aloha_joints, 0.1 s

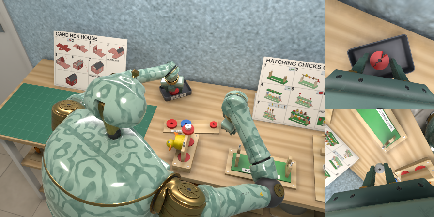R joints 68 29 -48 111 106 -139 -156, 530 -140 985, 34 7 -94, -94 6 -34, 25. L joints 79 23 -81 42 -143 74 36, 698 317 800, 32 19 -93, 53 -85 1, 62. Torso joints 289. Base. Camera -206 -477 1913, 50 49 -72, 66 -75 -5
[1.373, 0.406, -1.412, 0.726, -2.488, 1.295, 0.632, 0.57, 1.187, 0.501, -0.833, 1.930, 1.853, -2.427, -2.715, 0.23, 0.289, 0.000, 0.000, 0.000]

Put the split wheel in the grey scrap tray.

[1.372, 0.406, -1.412, 0.728, -2.490, 1.293, 0.636, 0.61, 1.188, 0.502, -0.833, 1.930, 1.854, -2.427, -2.714, 0.00, 0.289, 0.000, 0.000, 0.000]
